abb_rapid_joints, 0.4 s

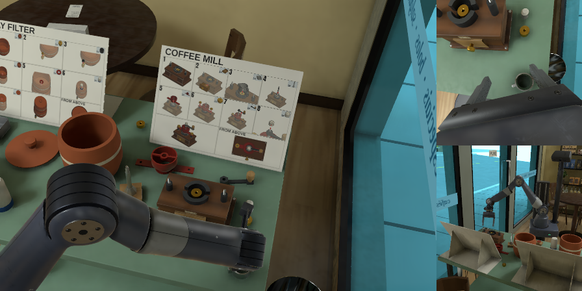R joints 82 47 76 38 59 75, 248 -501 73, 53 2 -85, 4 -100 0, 87. Torso joints 426. Base. Camera -310 -381 995, 70 -9 -71, -9 -100 4
MoveAbsJ [82.0,46.8,76.4,37.5,59.3,75.1], vmax, fine, tool0;
g_MoveTo 87.1;
Set_torso [425.9];
Set_base [0.0,0.0,0.0];

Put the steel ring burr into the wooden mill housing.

MoveAbsJ [84.8,51.7,66.4,32.6,67.7,72.4], vmax, fine, tool0;
g_MoveTo 84.1;
Set_base [0.0,0.1,0.0];
